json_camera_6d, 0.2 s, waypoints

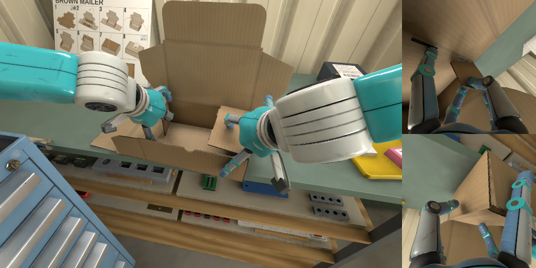R 95 2 396, -10 6 99, -84 -55 -5, 56, tips 0 -33 123, 95 0 110, 0 36 123, -92 0 112. L -97 -45 477, 22 13 97, -95 -21 24, 0, tips 0 5 121, 74 0 122, 0 -5 123, -48 0 123. Base. Head 9 42. Camera 350, 0 -74 -67
{"right": {"position": [0.095, 0.002, 0.396], "rotation": [-0.538, 0.836, -0.108, -0.837, -0.545, -0.052], "gripper": 0.056, "thumb": [0.000, -0.033, 0.123], "index": [0.095, 0.000, 0.110], "middle": [0.000, 0.036, 0.123], "ring": [-0.092, 0.000, 0.112]}, "left": {"position": [-0.097, -0.045, 0.477], "rotation": [-0.237, 0.968, -0.078, -0.947, -0.212, 0.242], "gripper": 0.000, "thumb": [0.000, 0.005, 0.121], "index": [0.074, 0.000, 0.122], "middle": [0.000, -0.005, 0.123], "ring": [-0.048, 0.000, 0.123]}, "base": [0.000, 0.000, 0.000], "head": [0.152, 0.739]}

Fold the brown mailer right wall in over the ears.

{"right": {"position": [0.095, 0.007, 0.402], "rotation": [-0.433, 0.895, -0.108, -0.901, -0.427, 0.075], "gripper": 0.055, "thumb": [0.000, -0.034, 0.123], "index": [0.096, 0.000, 0.107], "middle": [0.000, 0.036, 0.124], "ring": [-0.096, 0.000, 0.108]}, "left": {"position": [-0.097, -0.038, 0.482], "rotation": [-0.237, 0.969, -0.072, -0.947, -0.214, 0.238], "gripper": 0.001, "thumb": [0.000, -0.017, 0.104], "index": [0.076, 0.000, 0.122], "middle": [0.000, 0.028, 0.093], "ring": [-0.049, 0.000, 0.123]}, "base": [0.000, 0.000, 0.000], "head": [0.152, 0.738]}
